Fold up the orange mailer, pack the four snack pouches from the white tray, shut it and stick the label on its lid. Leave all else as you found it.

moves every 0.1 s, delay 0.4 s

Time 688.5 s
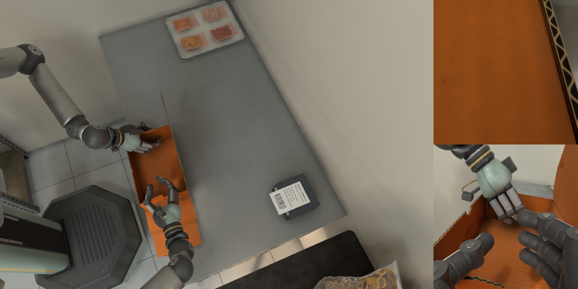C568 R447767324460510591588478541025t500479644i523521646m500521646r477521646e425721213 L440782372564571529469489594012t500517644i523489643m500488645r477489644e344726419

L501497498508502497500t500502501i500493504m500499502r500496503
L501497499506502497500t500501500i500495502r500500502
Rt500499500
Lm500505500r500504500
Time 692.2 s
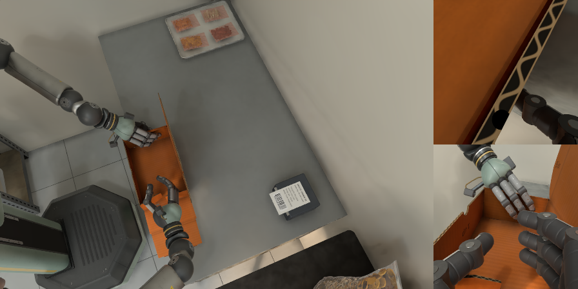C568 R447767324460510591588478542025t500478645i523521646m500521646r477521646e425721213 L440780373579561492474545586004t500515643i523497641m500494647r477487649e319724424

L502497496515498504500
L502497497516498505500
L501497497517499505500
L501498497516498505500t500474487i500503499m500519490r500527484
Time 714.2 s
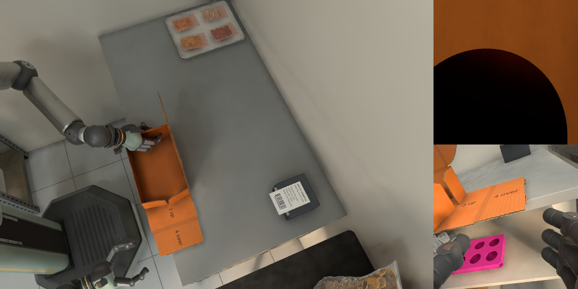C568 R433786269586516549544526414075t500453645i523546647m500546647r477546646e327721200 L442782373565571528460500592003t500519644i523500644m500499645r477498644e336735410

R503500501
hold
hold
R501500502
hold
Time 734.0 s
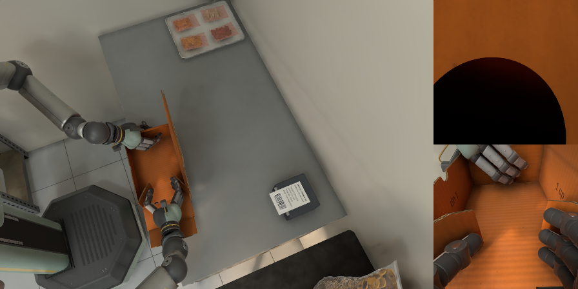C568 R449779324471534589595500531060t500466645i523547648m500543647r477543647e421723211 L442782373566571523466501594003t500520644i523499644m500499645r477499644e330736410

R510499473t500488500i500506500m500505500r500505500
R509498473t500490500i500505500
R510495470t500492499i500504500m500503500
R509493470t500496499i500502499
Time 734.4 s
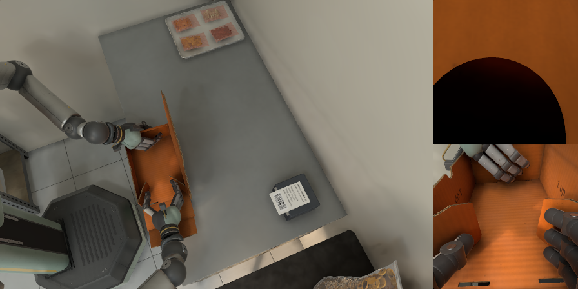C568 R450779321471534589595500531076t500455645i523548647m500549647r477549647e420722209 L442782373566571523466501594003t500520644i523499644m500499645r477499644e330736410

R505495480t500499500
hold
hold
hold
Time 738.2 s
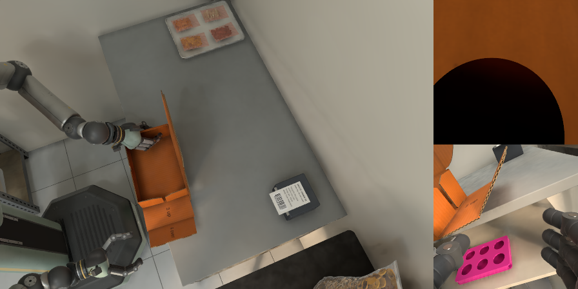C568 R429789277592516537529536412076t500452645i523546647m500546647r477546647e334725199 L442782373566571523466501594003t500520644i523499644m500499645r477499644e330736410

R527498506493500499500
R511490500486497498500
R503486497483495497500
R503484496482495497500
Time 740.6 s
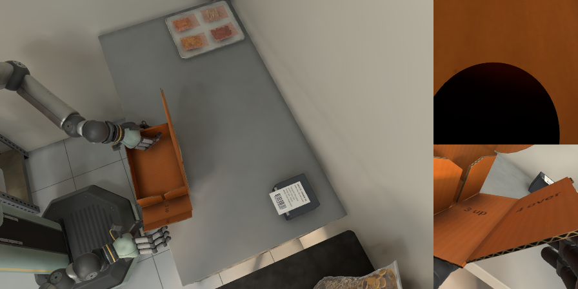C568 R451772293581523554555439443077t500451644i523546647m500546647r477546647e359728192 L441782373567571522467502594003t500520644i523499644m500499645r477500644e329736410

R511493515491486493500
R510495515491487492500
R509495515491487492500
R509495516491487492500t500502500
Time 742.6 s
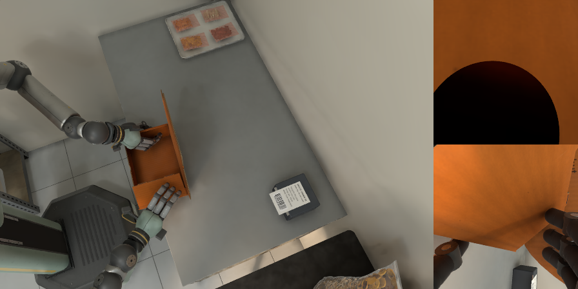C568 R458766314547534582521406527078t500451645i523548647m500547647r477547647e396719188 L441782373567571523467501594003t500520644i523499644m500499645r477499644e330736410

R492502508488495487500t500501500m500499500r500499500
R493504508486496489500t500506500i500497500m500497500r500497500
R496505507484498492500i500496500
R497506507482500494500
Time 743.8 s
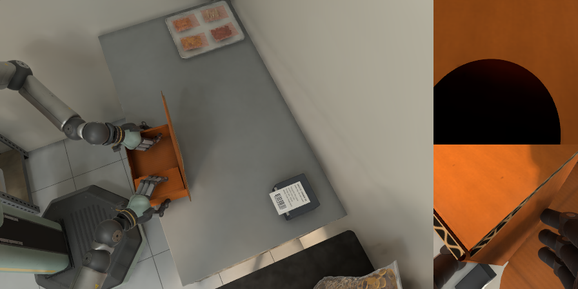C568 R452771321553554565476435573066t500458645i523543646m500542647r477542647e397727197 L442782373566571524466500594003t500520644i523500644m500499645r477499644e331736410

R500502502495500498500t500505500m500497500r500497500
R500502502495500498500i500494500m500497500r500497500
R500502502495500499500t500505500m500497500r500497500
R500503502494500499500i500494500m500497500r500497500
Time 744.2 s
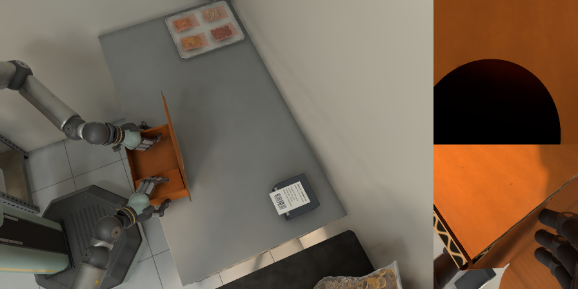C568 R452772321555557561475441577059t500461645i523541646m500538647r477538647e398729199 L442782373566571524466500594003t500520644i523500644m500499645r477499644e331736410

R500503502494500498500t500505499m500497500r500497500
R500503502495500498500t500505499i500494500
R500503501496501498500t500506499m500497499r500497499
R500503501496501499500i500494499
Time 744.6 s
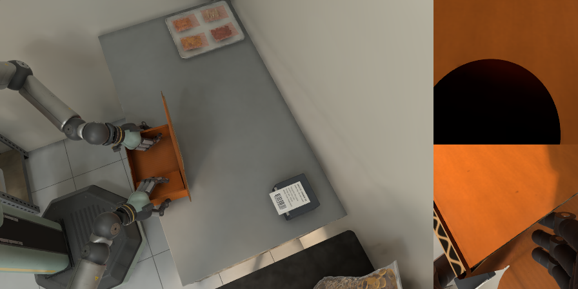C568 R453773321556561557474448581054t500464645i523538647m500535647r477535647e398730201 L442782373566571524466500594003t500520644i523500644m500499645r477499644e331736410

R501502501496500499500t500505500m500497500r500497500
R501502501496500498500t500506499i500494499
R501502501496500498500t500507499i500493500m500497500r500497500
R501502501496500499500t500508499i500492500m500497500r500497500
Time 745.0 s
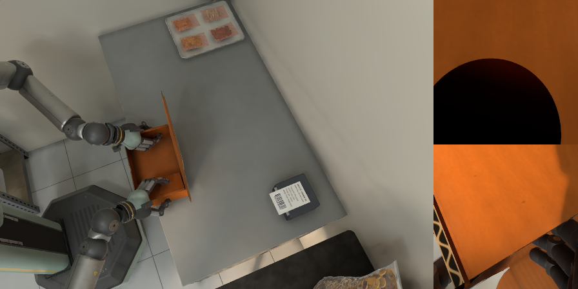C568 R452774321558563552473454585048t500466645i523536647m500532646r477532646e398732203 L441782373566571524466500594003t500520644i523500644m500499645r477499644e331736410

R501502501497500499500t500508498i500492499m500496499r500496499
R501502501497500498500t500509498i500491499m500496499r500496499
R501502501496501498500t500510498m500496499r500496499
R500502501496501498500t500510499i500491499m500496500r500496500
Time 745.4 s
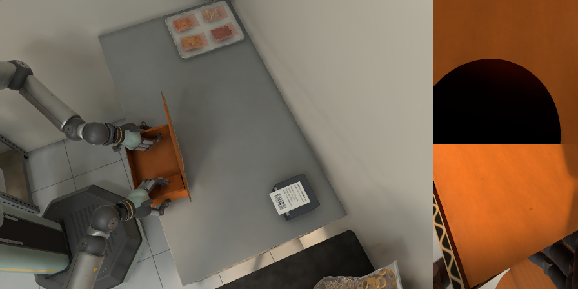C568 R453775320559565549472460587043t500469644i523534646m500529646r477529646e398733205 L441782373566571524466500594003t500520644i523500644m500499645r477499644e331736410

R500501501497500498500t500510499i500491499m500496500r500496500
R501501501497500499500t500511498i500490499m500496500r500496500
R501501501497500499500t500512497i500489498m500496499r500496499
R500501502497500498500t500513497i500489498m500495499r500495499
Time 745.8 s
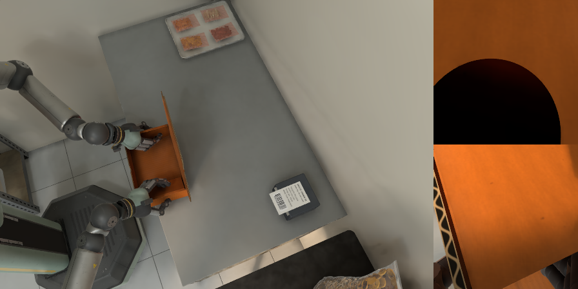C568 R453775320561566545471465589035t500472644i523530646m500525645r477525645e399734207 L441782373566571524466500594003t500520644i523500644m500499645r477499644e331736410

R500501502497500498500t500513496i500489497m500494499r500495499
R500501502497500498500t500513496i500490498m500494499r500495499
R500501502497500499500t500514496i500491498m500494499r500496500
R500500502497500499500t500514496m500494499r500496500
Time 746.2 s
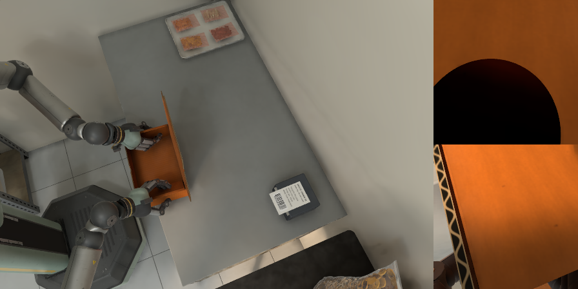C568 R454776319562567542471470591027t500477643i523526646m500521645r477521645e400735209 L441782373566571524466500594003t500520644i523500644m500499645r477499644e331736410

R500500502497500498500t500515495i500493498m500494498r500496499
R500500503497499498500t500515495i500493498m500493498r500495499
R500500503497500499500t500515495i500493498m500492498r500494498
R500500502497500499500t500516494i500492498
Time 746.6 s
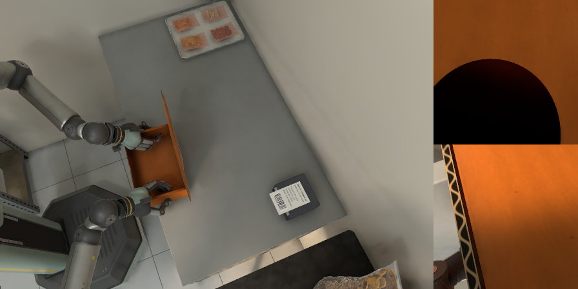C568 R454776319563567538471475592019t500481643i523519645m500517645r477516644e401736211 L441782373566571524466500594003t500520644i523500644m500499645r477499644e331736410

R501500502497500498500t500517494i500491498m500491498r500494498
R501500502498500498500t500518493i500490498r500493498
R501500501497500498500t500519492i500489497m500490497
R502500500497500498500t500520491i500488496m500489496r500492497
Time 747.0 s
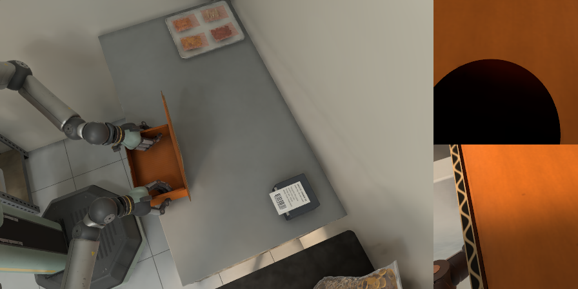C568 R454777318565568535470480593016t500483643i523518645m500516645r477514644e403736214 L441782373566571523466500594003t500520644i523500644m500499645r477499644e330736410

hold
R502501499500500500500t500522491i500486496m500487496r500491497
R502501498
R502501498501500499500t500523489i500486495m500487495
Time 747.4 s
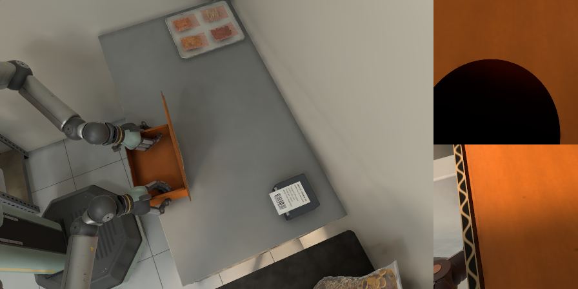C568 R454776318566568533470484594015t500483643i523518646m500516645r477513644e404737216 L441782373566571524466500594003t500520644i523500644m500499645r477499644e331736410

R503501498i500484495m500486495r500489496
R503500497501500500500t500523488i500484494m500485494
R503500497
R502501498502501500500t500524487i500484494m500484493r500487494
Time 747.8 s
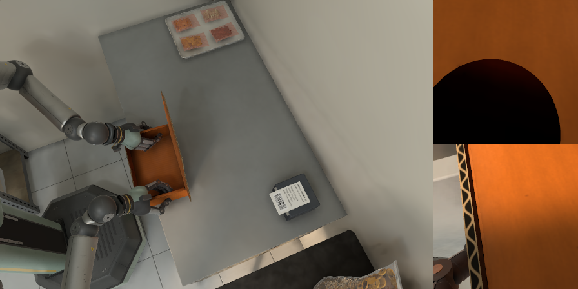C568 R454777318566568533470484594015t500484644i523519646m500516646r477513645e404737216 L441782373566571524466500594003t500520644i523500644m500499645r477499644e331736410

R502501498503501500500
R502501498503500501500t500525487i500483494m500483493r500486494
R503501498503500501500
Rt500526486r500485493
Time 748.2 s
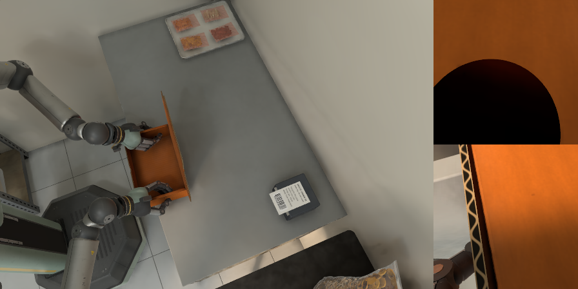C568 R454777318565567535469482593014t500485643i523518646m500516645r477514645e404736214 L441782373566571524466500594003t500520644i523500644m500499645r477499644e331736410

R502500498501501500500
R502500498501501500500
hold
hold
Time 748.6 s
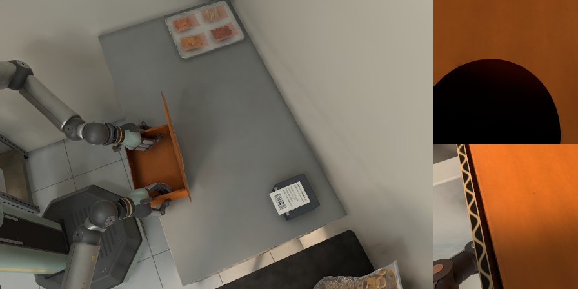C568 R454777318564567538470477592013t500485643i523518646m500516645r477514645e402735211 L441782373566571524466500594003t500520644i523500644m500499645r477499644e331736410

R503502499494501498500t500519491i500487496m500486495r500487495
R502503500488501496500t500507498i500496499m500495499r500496499
R502505501485501495500t500499500i500499500m500500501r500501500
R502507501485501495500i500499500m500501500e511513542
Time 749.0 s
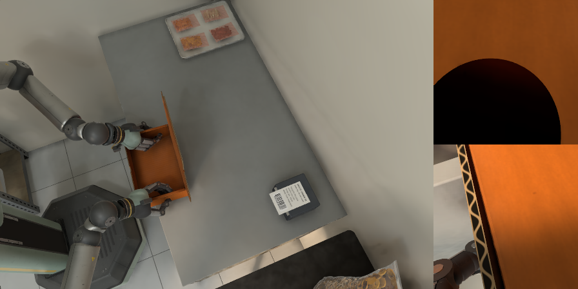C568 R454777317564566538470476592013t500485643i523518646m500516645r477514645e402735210 L441782373566571524466500594003t500520644i523500644m500499645r477499644e331736410

R501507501486500496500t500500499i500499499r500502500e497517541
R499505504487500496500t500500499m500500499r500502500e464527541
R498506501487500496500t500500499m500500499r500502500e432533542
R498508499486501496500e427527544
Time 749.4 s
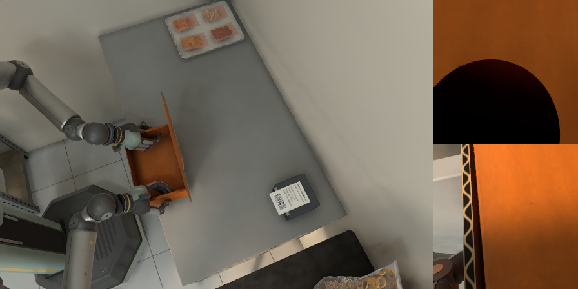C568 R454777318568568528469492595017t500483644i523521647m500517646r477514645e406738220 L441782373566571524466500594003t500520644i523500644m500499645r477499644e331736410

R498509497486501496500t500503499i500495499m500501500e444515539
R498509497491501497500t500498501i500499500m500502501r500501502e470505521
Ri500499500m500503501r500499502e484502507
Ri500499500m500502501
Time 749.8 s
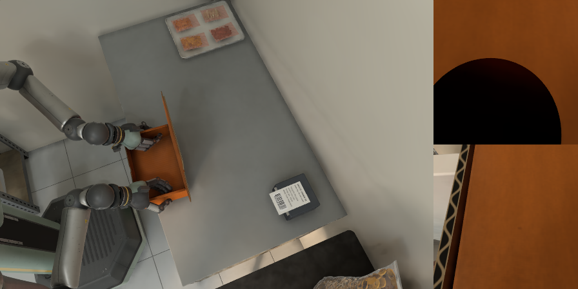C568 R454779319572567516469510594021t500480644i523525646m500518645r477516645e392748236 L441782373566571524466500594003t500520644i523500644m500499645r477499644e331736410

Ri500499500r500496501
Ri500499500r500495500
Ri500499500r500494500
Ri500499500r500494499
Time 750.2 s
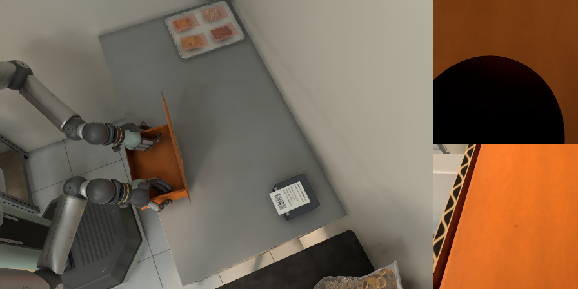C568 R454779319571569511469518593025t500478645i523528647m500521646r477517647e377752247 L441782373566571524466500594003t500520644i523500644m500499645r477499644e331736410

Ri500499500r500494500
Rt500503499i500498499m500499499r500498499
Rt500516494i500491498m500492498r500492496
Rt500527487i500484496m500485495r500485493
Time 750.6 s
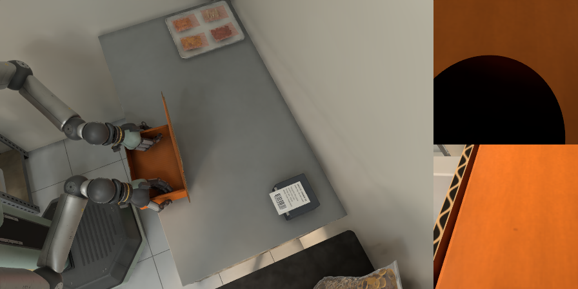C568 R454780319571570510469518593026t500478645i523529647m500521647r477512647e377752248 L441782373566571523467500594003t500520644i523500644m500499645r477498644e331736410

Rt500531483i500480495m500483494r500482491
Rt500530484e493500494
Rt500530484m500485495r500483492
Ri500489497r500484493e488500495
R496504501t500526486i500497499m500493498r500484493
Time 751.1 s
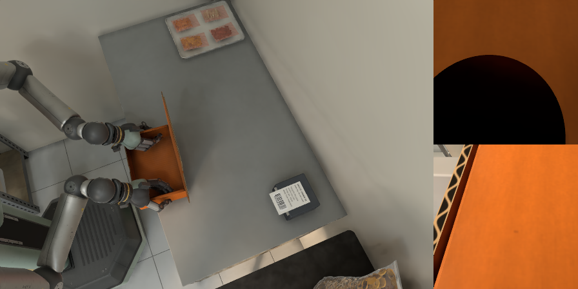C568 R454780319571570510469518593020t500481644i523527646m500518646r477509646e377752249 L441782373566571523467500594003t500520644i523500644m500499645r477498644e331736410

R496504502502498497500i500499500e486500490
R497503501508498499500e483500479
R497503500514498500500i500494498m500492497r500486494
R498503499516498501500i500495498
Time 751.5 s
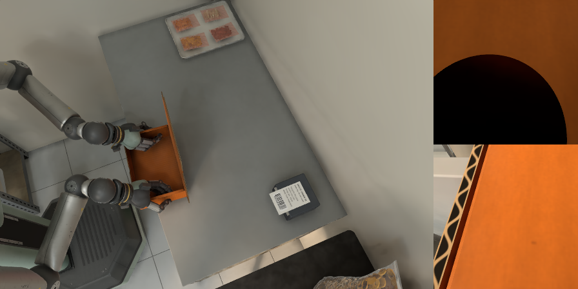C568 R455780317572569507471520594005t500487642i523513643m500509643r477505644e374752250 L441782373566571523467500594003t500520644i523500644m500499645r477498644e330736411

R498503499518498502500r500485493
R499503498519497502500t500527485
R499503498519496501500
R499503499519497501500r500482491
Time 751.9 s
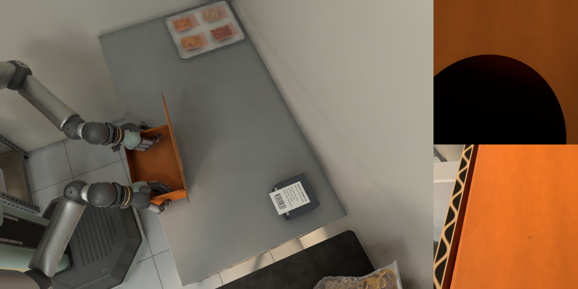C568 R455780318570570514472508596004t500486642i523511642m500508643r477505645e370752247 L441782373566571523467501594003t500520644i523500644m500499645r477498644e330736410

R499503500519498502500t500525486m500491496r500479489
R499502500518499503500t500524487r500477488
R499502501516500503500
R499501501516501504500t500522488r500473487
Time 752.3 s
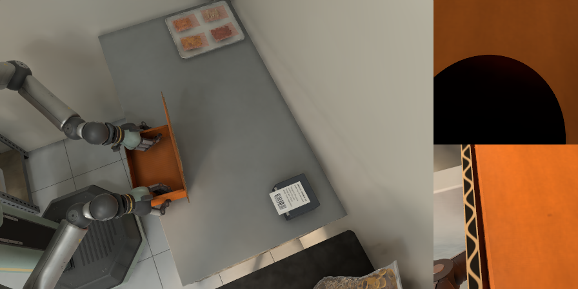C568 R455779317565569531472484595004t500487642i523509641m500509644r477510647e368750232 L441782373566571523467500594003t500520644i523500644m500499645r477498644e330736410

R499501501514501504500
R499501501509501502500r500470485
R499501502
hold
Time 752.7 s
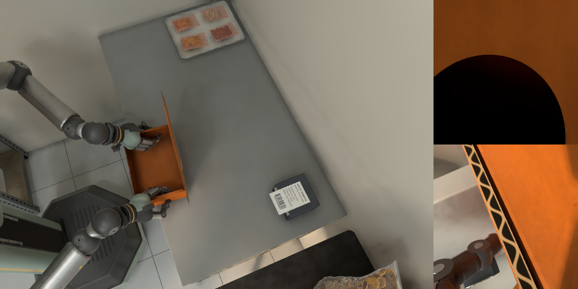C568 R455779317562563546471463588004t500488641i523508641m500510644r477514649e363747221 L441782373566571523467500594003t500520644i523500644m500499645r477498644e330736410

Rm500488494r500468483
hold
hold
R498500502496501498500
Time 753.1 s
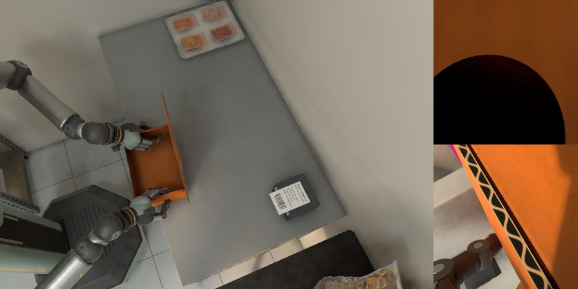C568 R455779317560561551473456586004t500488642i523508641m500510644r477515649e362745218 L441782373566571523467501594003t500520644i523500644m500499645r477498644e330736410

R498499502489501496500
R497499503486501495500
R497499503484502495500
R497499502484502495500t500521489r500472485
R497499502484502495500
R497501501485502496500
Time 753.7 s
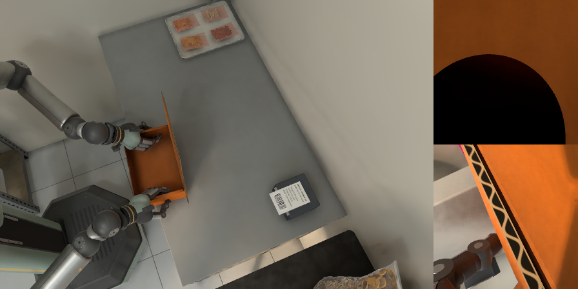C568 R455779317562564545471465589004t500488641i523508641m500510644r477514649e362746221 L441782373567571523467501595003t500520644i523500644m500499645r477498644e330736410

R498503501487502496500t500523488i500495499m500487494r500474486
R499505501488503495500e499505530
R500506501489503495500e491504531
R500509501491503495500t500523488i500491497m500486494r500477488e486503526
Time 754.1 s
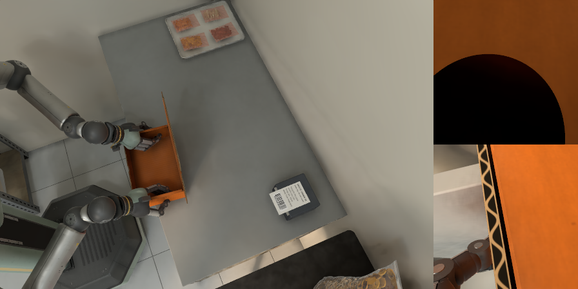C568 R454779317568568529470490595004t500488642i523510642m500509644r477510647e367750231 L441782373567571522468501595003t500520644i523500644m500499645r477498644e329736410

R500512500494503495500t500518491i500493497m500489495r500483491e487501517
R500513500t500506498i500497499m500496499r500495498
R500514500499504496500t500500499i500499500m500501500r500501500
R500515499500504496500t500499500i500499500r500502500
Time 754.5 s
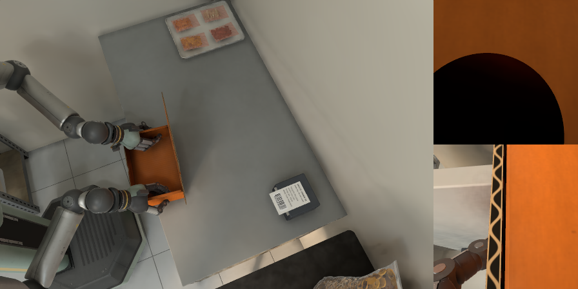C568 R453779316570570518468507595004t500488642i523512643m500510644r477507647e368752242 L441782373567571522468501595003t500520644i523500644m500499645r477498644e329736410

R501515499500504496500i500501500m500501500
R501515499t500499500m500501500r500501500
Rm500501500r500501500
R501514500i500501500r500501500
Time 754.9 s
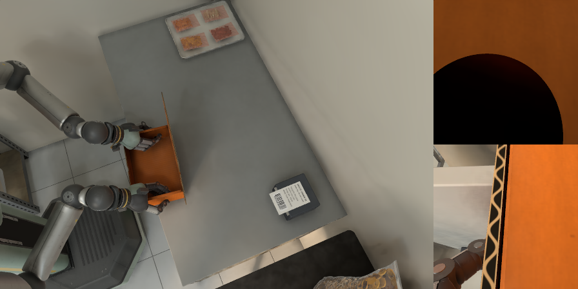C568 R453780316569570516468510594005t500487643i523513643m500510644r477508647e366752245 L441782373567571522468501595003t500520644i523500644m500499645r477498644e329736410

hold
Rt500500499
R502513499
Rt500495502i500505503m500503502r500498500 Lt500471485i500509495r500513494
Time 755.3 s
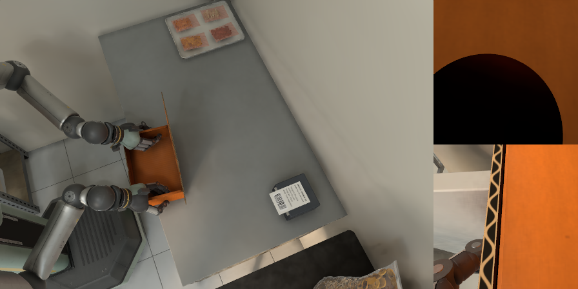C568 R453781316567572516468509595009t500486643i523514643m500512644r477509647e366752246 L441782373567571522468501595003t500520644i523500644m500499645r477498644e329736410

R501511499500503492500i500502503m500500502r500495500 L495512500t500474487i500508496m500512494r500511495
R500508499500502494500i500501503 L496510500500500501500t500476489i500507497m500511495r500510496
R499506499499502495500t500497501i500497501m500497501r500495500 L496508500499500500500t500477490i500506497m500510495r500509496
R499503499499502495500i500496500m500496500r500500499 L496505500t500478490
R498501499500501496500i500495500m500496500 L496503499499500500500t500479491i500505497m500509495r500509496
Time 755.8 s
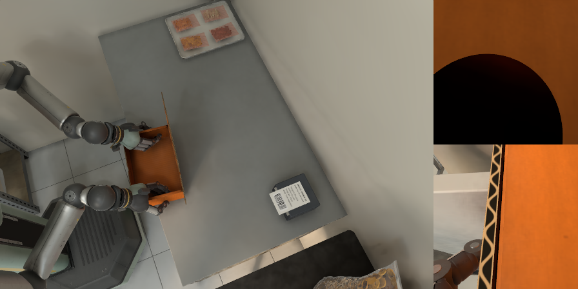C568 R453781317566573516468508594012t500484643i523517645m500513645r477509647e366752246 L441782373567571522468501595003t500520644i523500644m500499645r477498645e329736410

R497499499500501497500i500495500m500495500 L496501499t500480491r500509496
R497495499i500495500m500496500e493499504 L496497499t500480492m500509496r500508496
R499492499500501497500i500495500m500501500e492499507 L497493499
R504493501500498498500i500495500m500501500e498499502 L498493500499498499500t500481492
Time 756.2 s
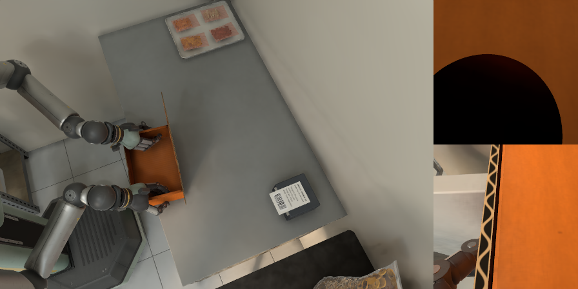C568 R452781317565574516467508594013t500480645i523516647m500511646r477507647e366752247 L441782373567571522468501595004t500520644i523499644m500499645r477497645e329736411

R508497503500495499500t500503499i500498499m500497499r500499500e506499495 L498496502500495499500
R510499504500494499500t500511496i500494497m500492497r500495498e509499491 L497499502500493500500
R510500505500494499500t500518492i500491495m500489495r500491496e509499490 L497499502499493500500t500487495i500503498m500506497r500505498
R510500505500494499500t500518492i500490495m500489495r500490496 L496499502499494500500t500485494m500507496r500506497
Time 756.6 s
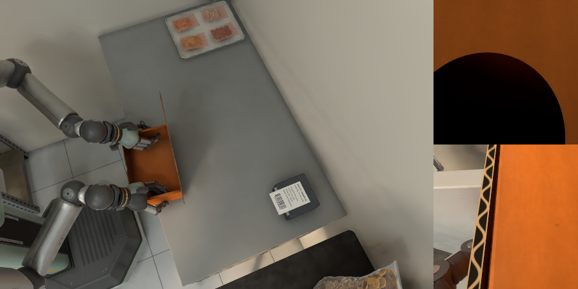C568 R452779317566573516467508594012t500480645i523511647m500509647r477508646e364752248 L440780373567571522468501595004t500520644i523499644m500498646r477497645e329735412

R509500504500494500500t500516493i500489495m500489495 L496499502500494500500t500483493i500505497m500508496r500508497
R505500502500496500500 L497500501500496500500t500481492i500506497m500510495r500509496
Lt500482492
hold
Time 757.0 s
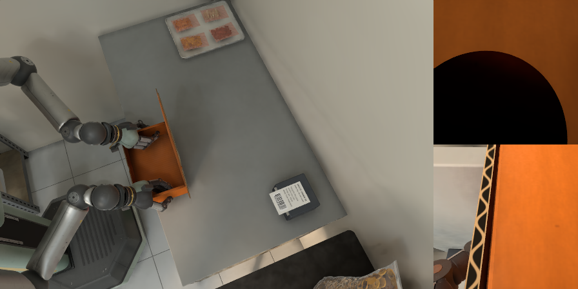C568 R456778320565573522459509591005t500485643i523510646m500507646r477505645e367752246 L439780374565571528459502591005t500520644i523499644m500498646r477497645e334734413

hold
L499499499 B501503498
B503512491
R500500499 B507525482
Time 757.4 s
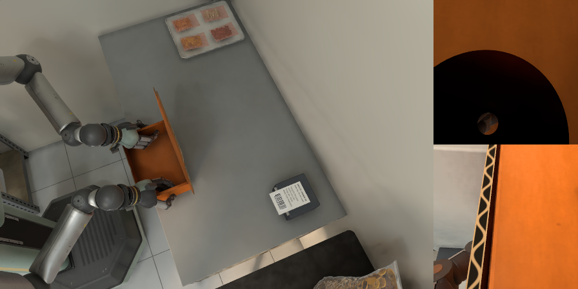C568 R458778321564573525455509589004t500485643i523510646m500507646r477504645e368752244 L439780375564571531455502589004t500520644i523498644m500498646r477496645e339732414

B511538473
B515549466
B517556460
B518559457
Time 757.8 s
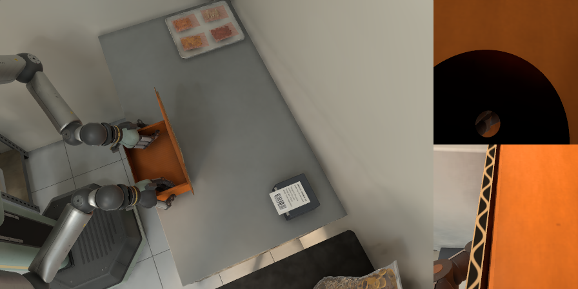C568 R458778321564573524457508590004t500485643i523510646m500507646r477504645e368752245 L440780375564571530457501590004t500520644i523498644m500498646r477496645e340732415

B519559456
B518556458
B516551462
B513544467
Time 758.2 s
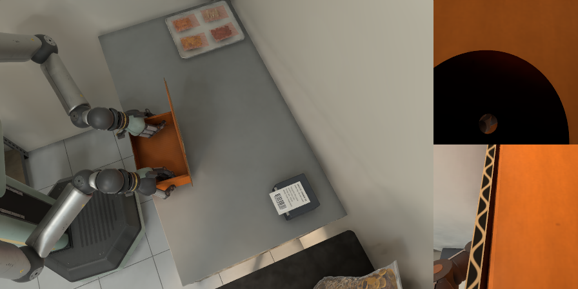C568 R458778331566573517466509594004t500485643i523510646m500507646r477505645e361752263 L445780387567571522467502594004t500520644i523498644m500498646r477496645e349732434

B510533476
B506520485
hold
hold
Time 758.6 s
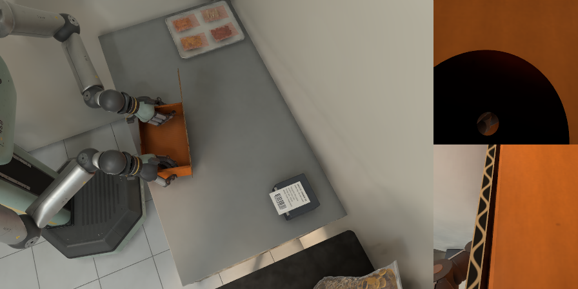C568 R459778340568573509478509597004t500485643i523510646m500507646r477505645e354752285 L454780397569571514478502598004t500520644i523498644m500498646r477496645e364732456

hold
hold
hold
hold
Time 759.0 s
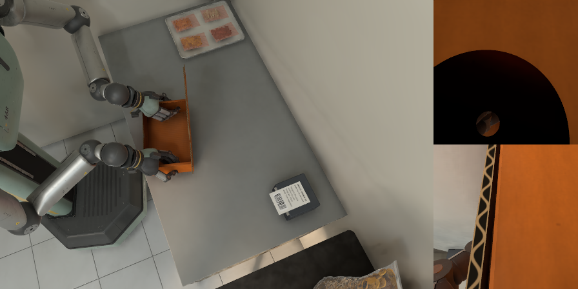C568 R460778343568573506482509598004t500485643i523510646m500507646r477505645e352752294 L457780400570571511482502598004t500520644i523498644m500498646r477496645e372732465

hold
hold
R499499499 L499499499
L499499499e503497503
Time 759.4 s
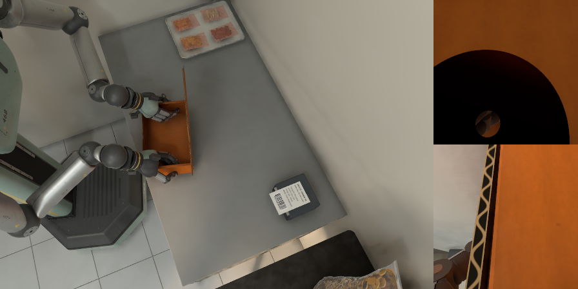C568 R460778342568573506482509598004t500485643i523510646m500507646r477504645e352752293 L456780399570571511482502598004t500520644i523498644m500498646r477496645e371732464

Le509491507
Le511487509
Le510487509
L499499500500500500500
